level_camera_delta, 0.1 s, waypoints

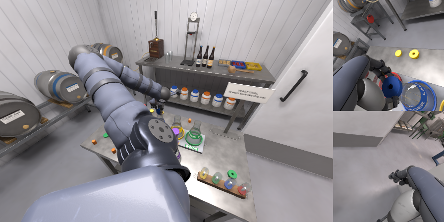R 470 251 -39, 0 100 0, 96 0 27, 96, tips 15 -12 123, 21 106 124, 4 106 125, -13 107 122, -28 104 102. L -48 487 566, 0 100 1, 45 1 -89, 34, tips 15 -22 124, 25 -72 125, 5 -70 124, -10 -43 56, -22 -41 51. Head 75 41. Camera 694, 0 65 76, 100 0 0

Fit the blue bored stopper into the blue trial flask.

R500500502500501500500 L500503500499500500506t500503500i500496500m499496500r500500500l500500500 E499500
